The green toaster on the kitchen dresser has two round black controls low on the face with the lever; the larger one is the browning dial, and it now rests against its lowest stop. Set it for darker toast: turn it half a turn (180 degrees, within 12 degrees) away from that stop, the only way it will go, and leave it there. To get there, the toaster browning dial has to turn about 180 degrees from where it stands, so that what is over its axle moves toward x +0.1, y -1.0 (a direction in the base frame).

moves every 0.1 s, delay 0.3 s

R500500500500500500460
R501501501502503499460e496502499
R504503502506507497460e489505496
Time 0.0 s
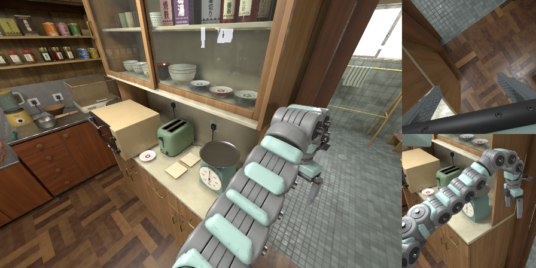C534 R581627338516599495545489412110e530565306

R506508503510512494460
R510511504514516492460e481530491
R511512504515518490460
R510512503514517489460
R509509502511513490463e485535486
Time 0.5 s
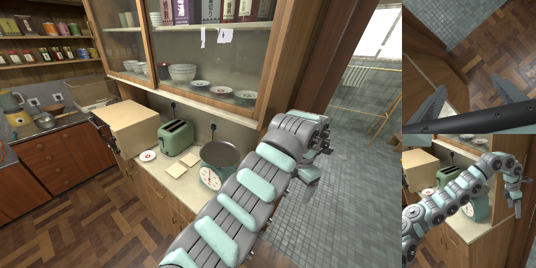C534 R584629340523597506530499405080e525571303

R506507501508509493500
R506503501507507494500e496523489
R505502501506506495500e507529486
R505505499505506494500e517538481
R503510500505506494500e520540476
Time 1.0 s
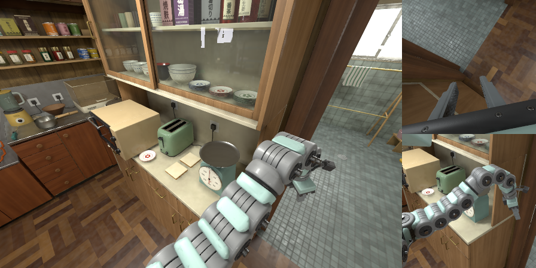C534 R587634341538591517509515402035e519586296

R502513500507506494500e521536473
R503515498508507492500e521536469
R502518496510509490500e520538467
R500523495511510489500e517544466
R497528493513510489500
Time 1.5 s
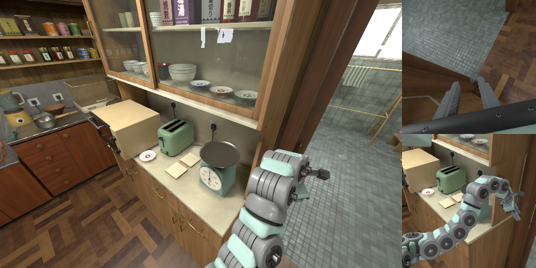C534 R590638340553582522499526403034e528606284

R491531489515510489500
R484533484517510490500
R476534483520509494500e488560466
R468533482522508498500e481560468
R461528482524508503500e476550467
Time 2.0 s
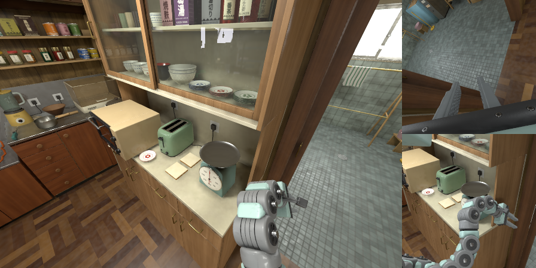C534 R586652336573562528490550414034e531629265

R457525483525509507500e473540470
R456519487526510511500
R457515490524510514500
R462509494521509514500
R468506497519508513500e469520495
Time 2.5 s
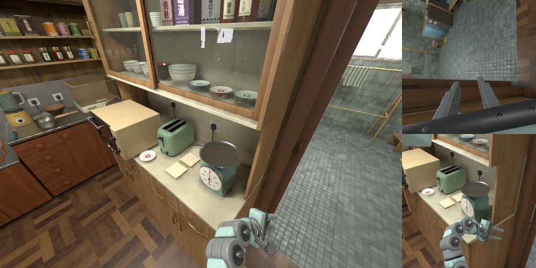C534 R564666327575552541474580445034e519654250

R471503501517507511500e460523502
R471503501515507511500e448524507
R469501503516508513500e439519510
R465499505518510514500e436511510
R460498509520511516500e432503511
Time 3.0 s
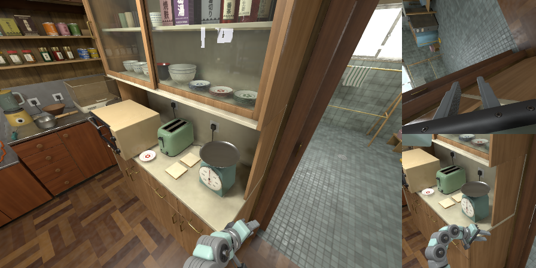C534 R546669326569553550450584479034e498666248

R456497513521512518500e427495512
R454493518521513519500e431486513
R452491522520514519500e443482514
R453488527519513519500e455481516
R455487531517512519500e462479520
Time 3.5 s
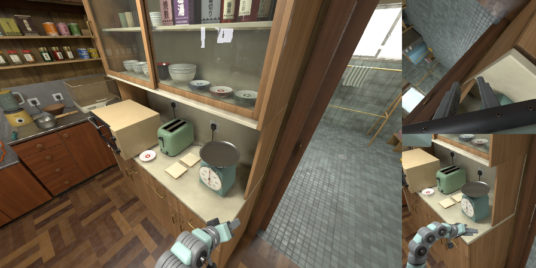C534 R524668331562555556426564520034e462666254

R457486535515510517500e467477523
R459484539513509516500e472475526
R462484541510507514500e478474529
R466483542508506513500e483473529
R473486535506504510500
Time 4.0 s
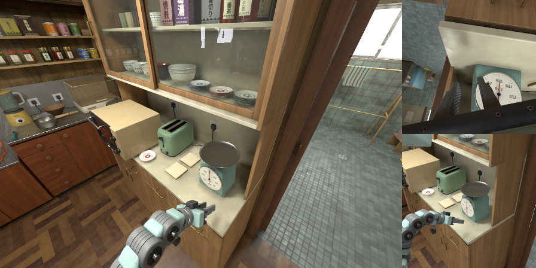C534 R500661348556557560418527551034e442654265

R480490526504502507500
R491495513
R498499505
hold
hold
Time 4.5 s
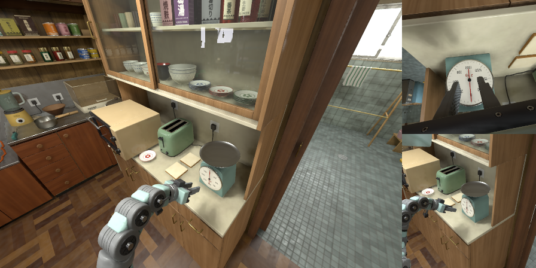C534 R487654364552560561420509559034e436644277

hold
hold
B500502500
B500509500
B500519500
B500529500
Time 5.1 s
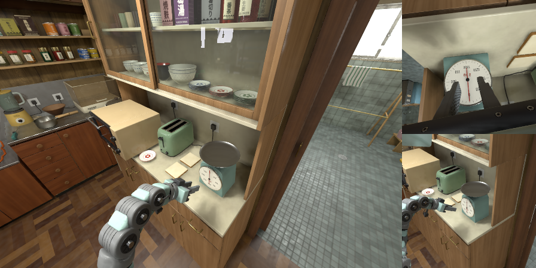C534 R487655364551560562419509559034e436644277

B500537500
B500545500
B500552500
B499558500
B499563500
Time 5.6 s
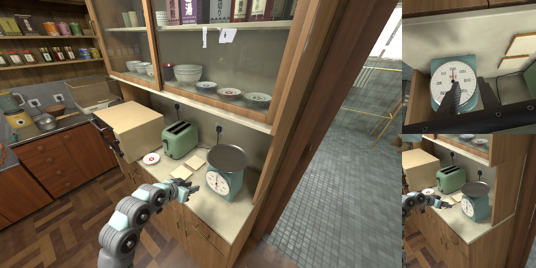C534 R487655364551560562419509558034e436644277

B500566500
B500567501
B500567501
B499566500
B499563500
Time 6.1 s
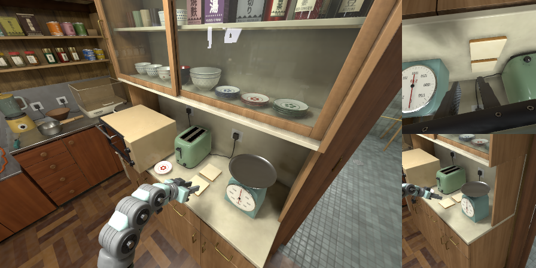C534 R487654364551560562419509558034e437644277

B500559500
B500554500
B500548500
B500540500
B500531500
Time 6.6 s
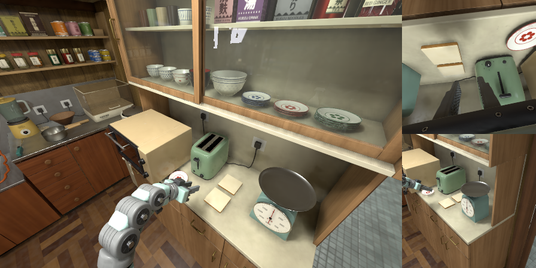C534 R487654365551560562419509559034e437644277

B500520500
hold
hold
hold
hold
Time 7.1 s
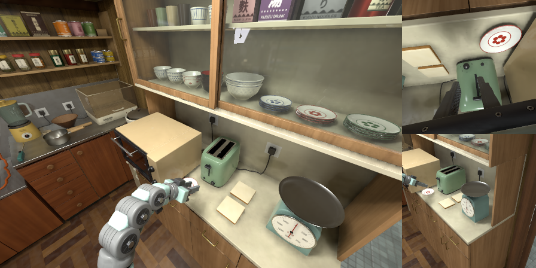C534 R487654365551560561419509559034e437644277

hold
R507510508496500496500
R513520517492501493500
R519525523489501490500
R521527525488501489500
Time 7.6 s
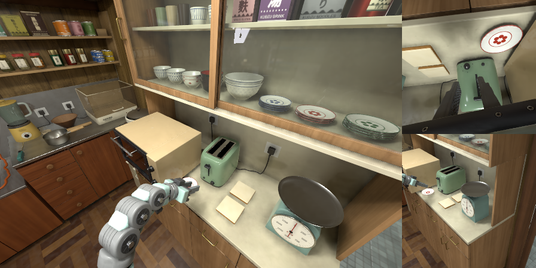C534 R488656366553560560420512558034e438644278

R522529526488501489500
R521530525488500489500
R517525522489500491500
R514519516491500493500
R508510509
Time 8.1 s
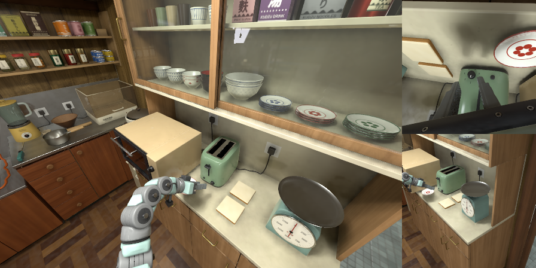C534 R498671379566559546426540555034e447646293

hold
R500502499500500500500
R500500500
hold
hold
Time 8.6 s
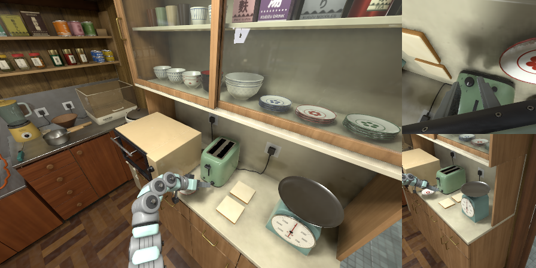C534 R502676383570558541430549551034e451645299

hold
R507507504496500495500
R514513508492500491500
R518512510492500489500
R516510509493499491478
R511509505495499495500
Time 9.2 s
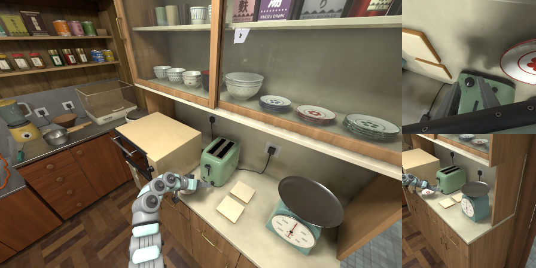C534 R504679384573556538432555549034e452644302

R507504503
hold
hold
hold
R499501500
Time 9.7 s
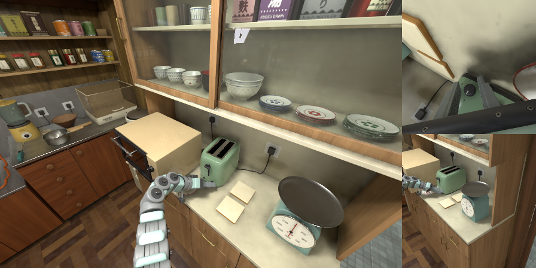C534 R511683388579551534439566544031e455642307

hold
hold
R499501500504500505500
R498502501508500510500
R498502501510500514500
R498502501511500515500
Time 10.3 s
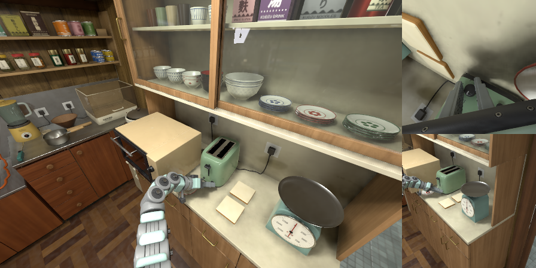C534 R511683387578552535437563545023e455643306

R498502501512500515500
R498502501512501515500
R498502501511501516500
R498502501511500516500
R498502501511500515500
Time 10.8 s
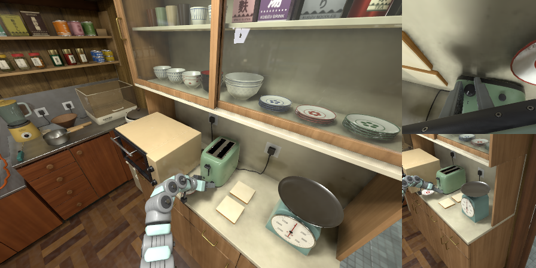C534 R510683388562563547424534555023e461648299

R498502501511500515500
R498502501511500516500
R498502501511500516500
R498502501511500515500
R498502501511500515500
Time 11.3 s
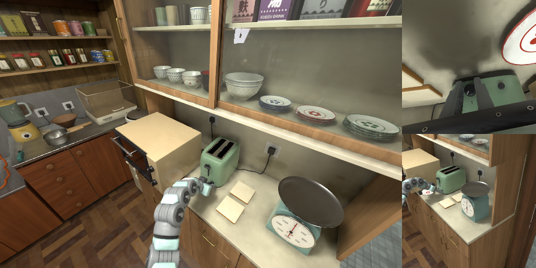C534 R509683388543567561419499559023e466651292

R498502501510500515500
R498502501510500516500
R498502501511500516500
R498502501511500516500
R498502501511500516500
